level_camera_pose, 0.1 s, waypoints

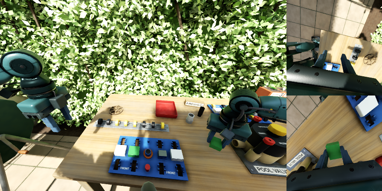R 303 376 234, 1 100 0, -85 1 52, 37. L -295 268 242, 0 100 -1, 8 1 100, 45. Base. Camera 460, 0 53 85, 100 0 0
R576594309501600500415501552037 L426567310500600499508501600045 B500500500

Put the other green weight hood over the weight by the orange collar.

R562593307500600500433500574027
